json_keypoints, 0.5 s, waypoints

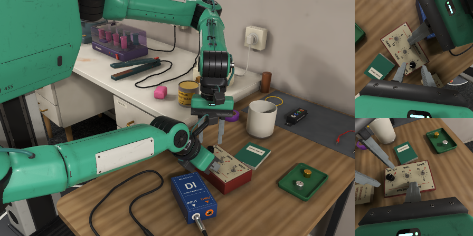R 579 192 58, 23 64 -74, 95 -33 1, 0. L 528 250 93, 10 -17 -98, -87 -50 -1, 42. Base. Camera 909 -406 608, -52 68 -51, 80 60 0
{"right": {"points": [551.9, 115.2, 145.8, 569.7, 195.0, 57.4, 588.6, 188.5, 57.6]}, "left": {"points": [515.5, 270.1, 210.4, 501.0, 234.4, 92.6, 554.8, 265.3, 92.9]}, "base": [0.0, 0.0, 0.000]}

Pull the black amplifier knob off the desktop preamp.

{"right": {"points": [552.7, 116.7, 137.1, 569.9, 195.3, 47.5, 588.8, 188.8, 47.6]}, "left": {"points": [515.5, 269.0, 177.3, 501.1, 233.2, 59.6, 554.8, 264.1, 59.9]}}
